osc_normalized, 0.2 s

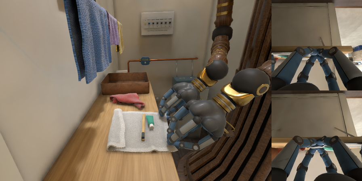R 426 92 871, 71 1 -70, 50 70 51, 7, tips 0 -14 176, 13 -1 175, -2 13 175, -12 2 175. L 424 264 873, 71 0 -70, -50 71 -50, 1, tips 0 11 177, 11 0 176, 0 -10 176, -14 -2 178. Base. Camera 534 632 1202, 3 -93 -36, -100 -2 -3

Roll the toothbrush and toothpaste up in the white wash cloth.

[0.000, 0.000, 0.000, 0.000, 0.000, 0.000, 1.00, 0.000, 0.000, 0.000, 0.000, 0.000, 0.000, 0.000, 0.000, 0.000, 0.000, 0.000, 0.000, 0.003, 0.000, 0.014, 0.001, -0.007, 0.000, 0.86, 0.000, 0.059, 0.020, 0.068, 0.000, 0.032, -0.002, -0.073, 0.029, -0.073, 0.001, 0.029, 0.000, 0.000, 0.000]
